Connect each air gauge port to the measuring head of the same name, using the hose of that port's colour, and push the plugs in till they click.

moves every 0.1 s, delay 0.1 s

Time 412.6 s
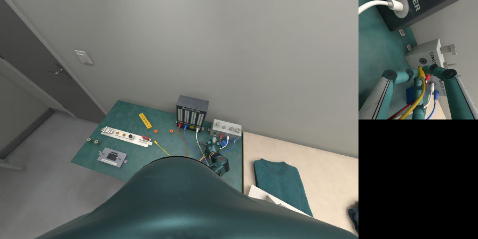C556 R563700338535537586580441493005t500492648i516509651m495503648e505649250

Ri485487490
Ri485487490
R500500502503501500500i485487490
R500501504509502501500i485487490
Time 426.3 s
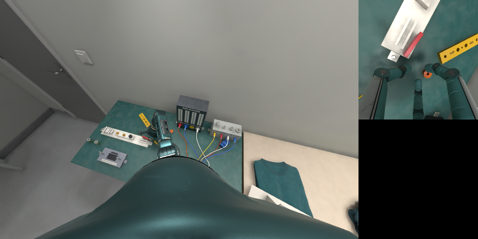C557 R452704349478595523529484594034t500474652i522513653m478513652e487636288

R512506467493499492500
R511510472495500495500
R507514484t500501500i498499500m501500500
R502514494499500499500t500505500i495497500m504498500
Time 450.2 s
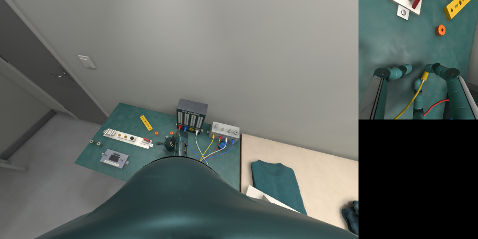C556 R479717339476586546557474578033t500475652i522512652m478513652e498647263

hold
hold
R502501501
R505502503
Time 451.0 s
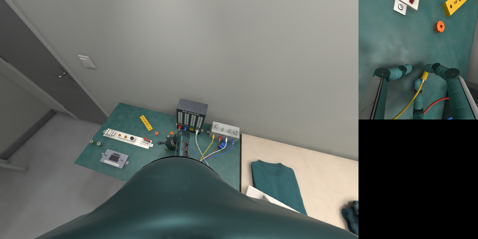C556 R482717340476586546557474578033t500475652i522512652m478513652e499647264

R505500503
hold
hold
hold
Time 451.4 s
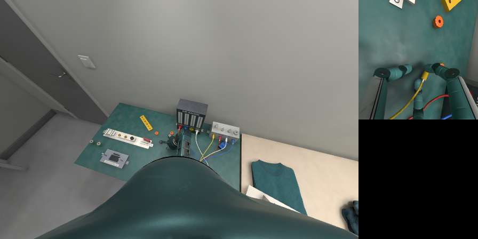C556 R484717342476586546557474578033t500475652i522512652m478513652e500646266

hold
R499500501494500496500
R499500502489500492500
R498500503487500489500
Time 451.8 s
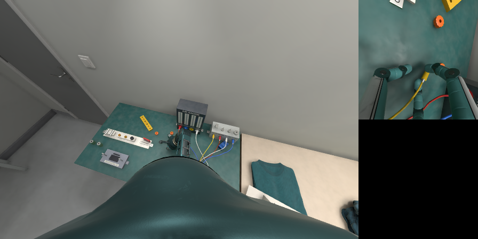C556 R484717342478588543556476579033t500475652i522512652m478513652e500646268

R498500503487501488500
R498500503487501487500
R498500502487501487500
R498500502487502488500
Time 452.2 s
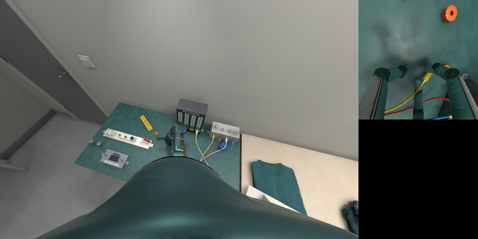C556 R484718342491596527554481582033t500475652i522512652m478513652e497642278

R499500502488502489500
R500500502493501493500
R500500501
hold
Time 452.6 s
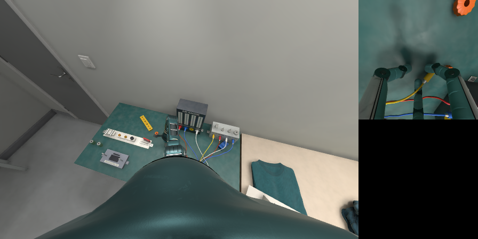C556 R484718343509599509553487584033t500475652i522512652m478513652e493636290

hold
hold
hold
R500499501503500494500
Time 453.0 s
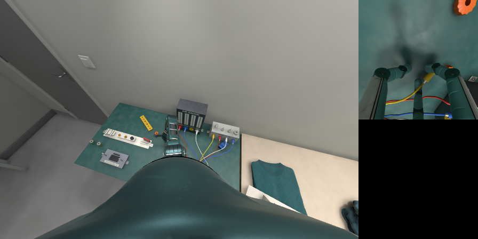C556 R484718343509599509553487584033t500475652i522512652m478513652e493636291

R501498501506500488500
R501498500508500485500
R502498500509500484500
R503497502508500485500
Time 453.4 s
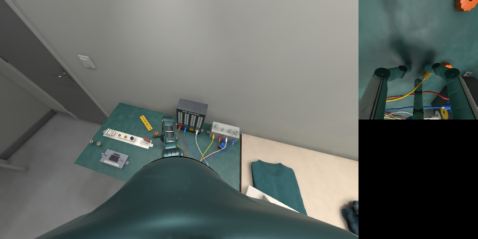C556 R484717343520597514551477583033t500475652i522512652m478513652e490638286

R503498502507500488500
R502499502504500493500
hold
hold
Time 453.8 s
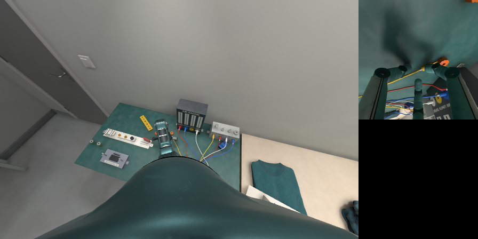C556 R486716344539589525544459579033t500475652i522512652m478513652e487640282

R500500499500500500500
R500500499500500501500
R501497500501499507500
R502494500503499513500
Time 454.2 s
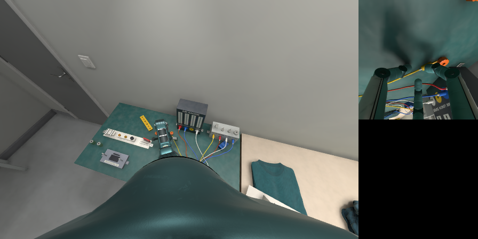C556 R486716344540588525544458579033t500475652i522512652m478513652e487640282

R503492500504499516500
R503493500504498516500
R503494501503498516500
R504495501503498516500
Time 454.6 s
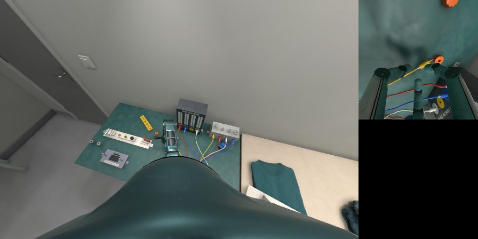C556 R486713344516594531551465578033t500475652i522512652m478513652e493643276

R504496502504498516500
R505497502504499516500
R506497503503499516500
R507496503503498515500
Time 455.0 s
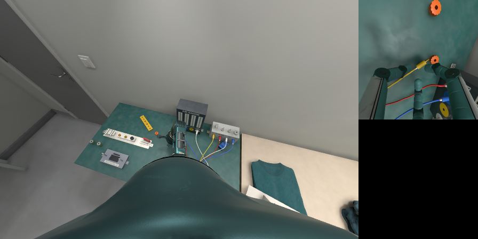C556 R488711345493593536557474578033t500475652i522512652m478513652e498644273

R505497502502499509500
R502499501501500503500
hold
hold
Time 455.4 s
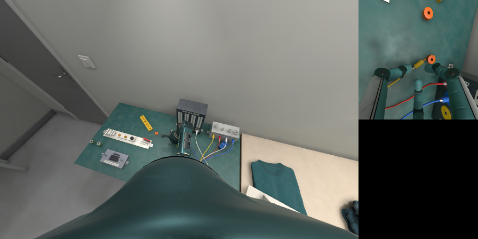C556 R489710346482591539559479578033t500475652i522512652m478513652e501644273

R497504505495500498500
R494507509490501496500
R494508510488501494500
R495509508488500494500
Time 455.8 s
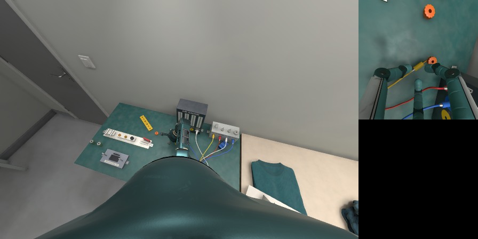C556 R488712348486594530559484579033t500475652i522512652m478513652e501642279

R497510506490500495500
R499510502492501496500
R500507500495500497500
R500505500498500499500t500502500i498499500m502499500
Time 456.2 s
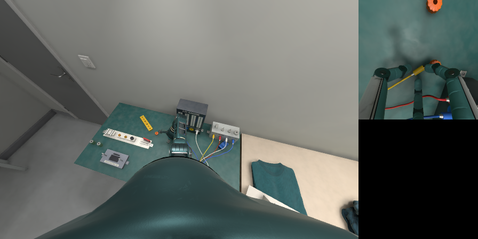C556 R487717349493598517558491581033t500475652i522512652m478513652e499635292

R500506500t500504500i496498500m504498500
R500507500t500504500
R500507498t500504500i501500500m504498500
R501506497t500504500m504498500
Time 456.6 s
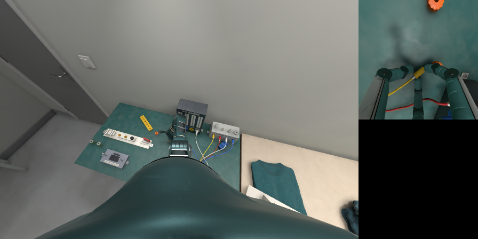C556 R487718350493598517558491581027t500479652i521512652m482511652e499633295

Rt500504500m504498500
Rt500503501m504498501
Rt500503501m504498501
Rt500504500m504498500
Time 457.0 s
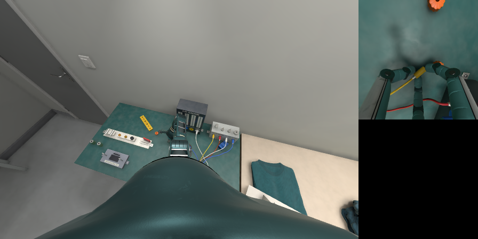C556 R487719350493598516558491581023t500483652i523513653m486508652e499632296

Rt500505500m502499500
Rt500502499i496498499m504498498
R500505499500500500500t500506497i490494496m509495495
R500502499504500502500t500513492i479488489m520489487
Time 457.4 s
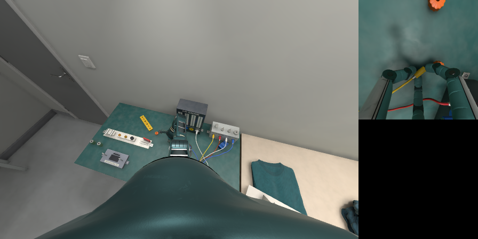C556 R487719350493598516558491581020t500486652i523513652m487507652e499632296

R501499498509500504500t500522487i469482481m529484479
R501497497512500505500t500523485i470483480m530483476
R501498495513500506500t500523485i478487486
R501498495514500507500t500520487i480488488m525485479
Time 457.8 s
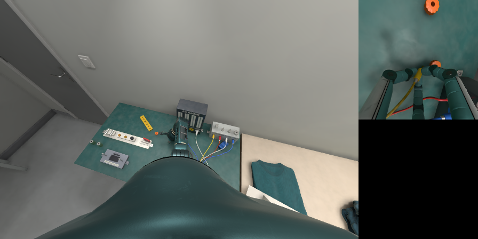C556 R487718350488596527559485579007t500489650i514508648m493504650e500638286

R501496497516500508500t500518489i482489490m522487483
R502492498516500508500t500513493i487493494m516490489
R502488497517500508500i487492493
R501484497517500508500t500512493m515490489
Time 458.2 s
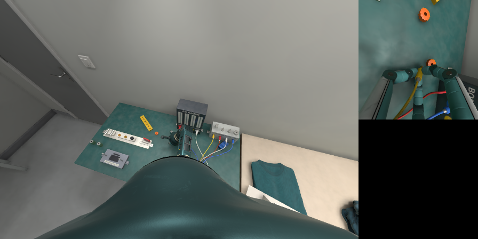C556 R487715349477584550561473574006t500490650i515509650m493504649e501645272

R501484497516500507500t500512493i482489489m514491490
R501489498510500505500t500510494i482489489m510493493
R500496499504500502500i482489489m510493493
Rt500510494i483489489m513492490
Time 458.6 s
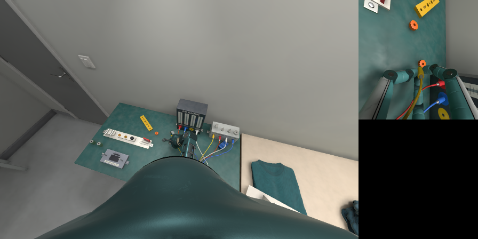C556 R487709349471571564564465568005t500492649i516509650m496502648e501648261

Ri483489490
Ri483489490
Ri483489490
Ri483489490
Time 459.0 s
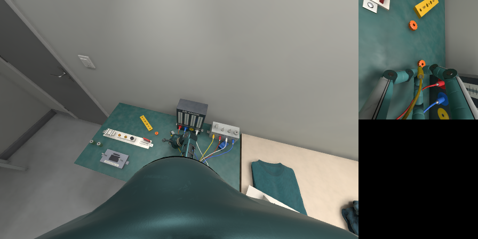C556 R487709348471570565564464568005t500491649i516509650m496502648e501648260

Ri483489490
Ri483489490
Ri483489490
Ri483489490
Ri483489490
R503497500502503500500i483489490
R509491501507509500500i483489490
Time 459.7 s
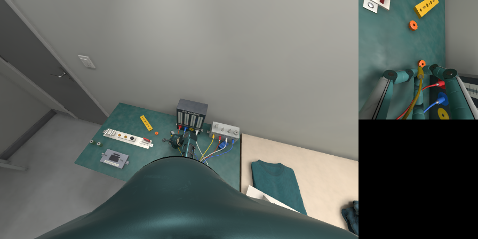C556 R487709348471570565564464568005t500491649i516509650m496502648e501648260

R514486501511513501500i483489490
R516483501512514501500i483489490
R519485501513514501500i483489490
R521490502513514501500i483489490
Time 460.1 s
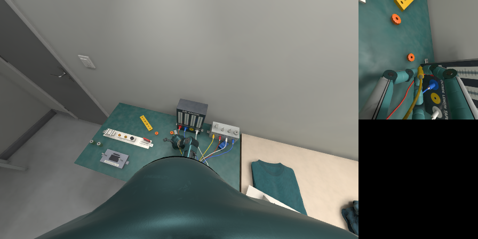C556 R494702349484559579575456549005t500491649i516509650m496502648e499649251

R523495502513514501500t500512493i482489489m515492489
R525500502513514501500t500511494i483489490m513492490
R526505501513515501500i483489490
R526508501513515501500i483489490
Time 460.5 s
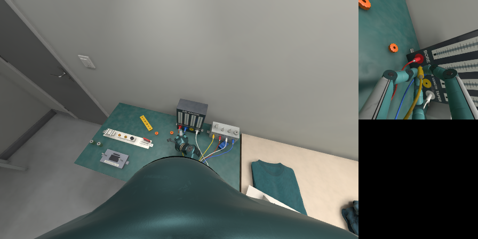C556 R505700350501543591584450523005t500491649i516509650m496502648e497649243

R525512499512514501500t500512493i482489489m515492489
R524516500512514501500t500511494i483489490m513492490
R522516500512514500500i483489490
R520515500510512500500t500512493i482489489m515492489
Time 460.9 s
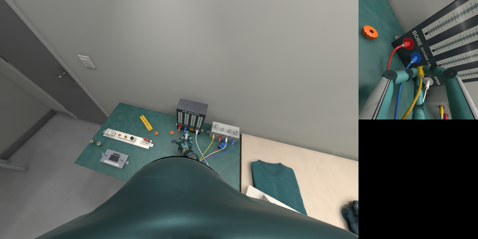C556 R516706351520525595586450495005t500491649i516509650m496502648e496649242

R514511499507508500500t500513493i481489489
R507505499503504500500
hold
hold
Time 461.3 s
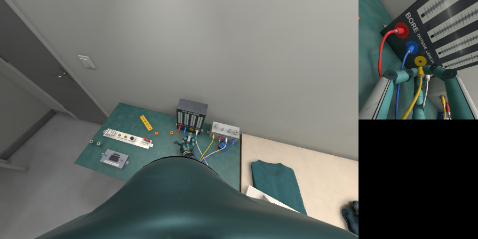C556 R521709350530518594585451482004t500491649i516509650m496502648e498649245

hold
hold
R500500501
hold
R500499501
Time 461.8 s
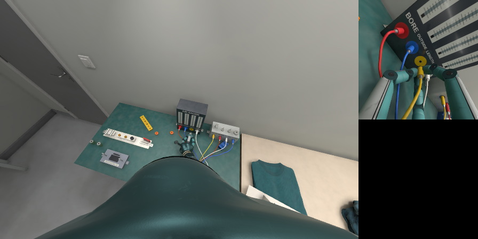C556 R521709350530518594585451482004t500491649i516509650m496502648e498649245

hold
hold
hold
R500501504502500500500
R502503508504500499500
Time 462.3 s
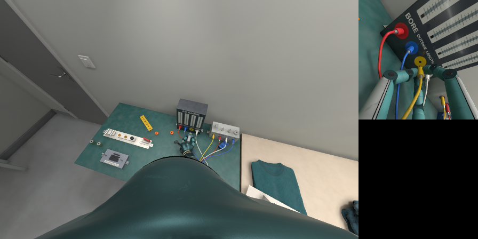C556 R521709350530518594585450482004t500491649i516509650m496502648e498649246

R503503509504500499500
R502502508503500499500
R502500507
R501500505
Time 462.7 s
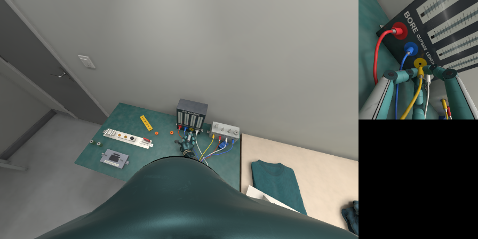C556 R522710353530512595584450480004t500491649i516509650m496502648e500649251

R501500503
R500500501
hold
hold
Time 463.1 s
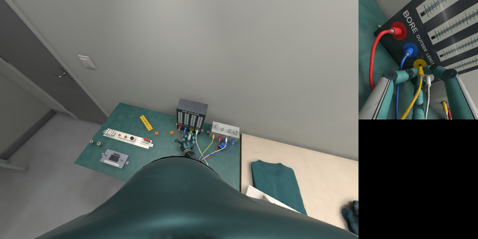C556 R522710355530512595584450480004t500491649i516509650m496502648e501649253

R500500502
R501500503
R501500504
R501500504
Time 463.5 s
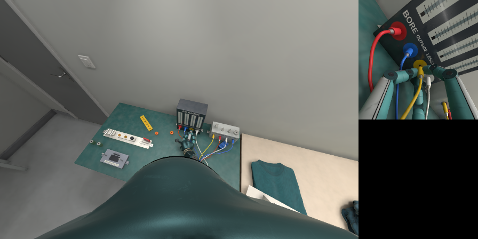C556 R523710356530512595584450480004t500491649i516509650m496502648e501649253

R502500505
R502500505
hold
Rt500515491i478487486m518490486
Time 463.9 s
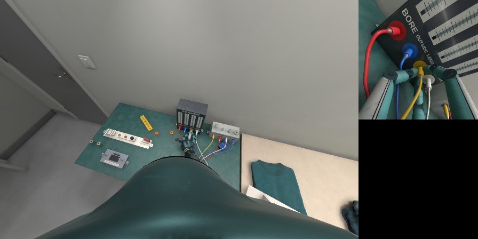C556 R523710357530512595584450480004t500491649i516509650m496502648e502648255

Rt500518490i475486484m520488484
Rt500520488i473484481m523487481
R500500502t500522485i470482477m525485477
R500502503502500500500t500524483i467481474m528484474
R501503504504500499500t500525483
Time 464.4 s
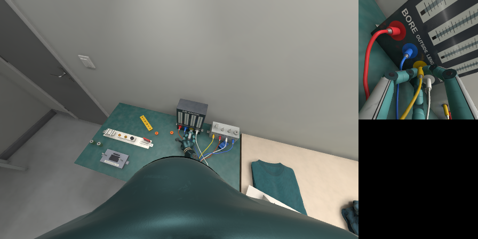C556 R523710357530512595584450480003t500492650i516509650m497502648e502648256

R503502506504500499500
R503501508m528484474
R503501510
R503501510t500525482i467481474
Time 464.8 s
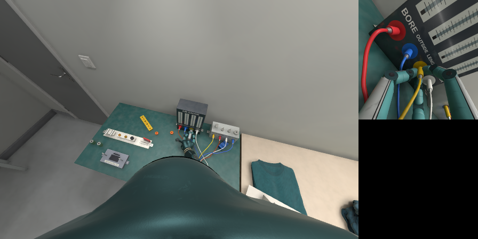C556 R524711359530507595584450478003t500492650i516509650m497502648e504647261

R503500511
R504500512
R504500512
hold
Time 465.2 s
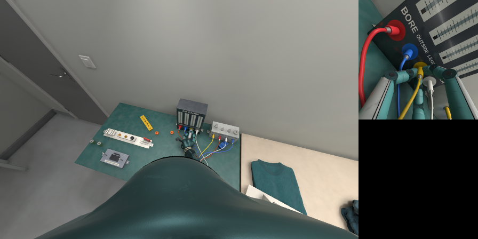C556 R524711361530507595584451478003t500492649i515509650m497502648e506647265

R502500509
hold
Rt500524483i468481475m527484474
R501500507t500516489i475486484m519489484
